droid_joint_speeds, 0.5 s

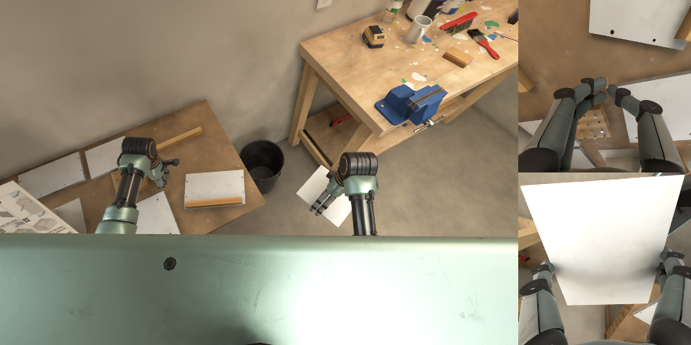R joints -11 1 112 1 -100 -138, 366 -241 119, 3 0 -100, -74 67 -2, 126, tips 0 -81 142, 12 81 142, -12 81 143. L joints 3 17 86 10 -87 11, 442 370 69, 4 11 -99, -98 -20 -6, 0, tips 0 12 145, 12 -5 147, -12 -4 145. Torso joints 851. Base. Camera 114 1 830, 42 0 -91, 1 -100 0

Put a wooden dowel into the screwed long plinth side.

[0.00, 0.00, 0.00, 0.00, 0.00, 0.00, 0.00, 0.000, 0.000, 0.000, 0.000, 0.000, 0.000, 0.000, 0.000, 0.000, 0.05, -0.36, -0.03, -0.36, -0.01, -0.06, 1.00, 0.000, 0.000, 0.000, 0.000, 0.000, 0.000, 0.000, 0.000, 0.000, 0.000, 0.000, 0.000, 0.000]
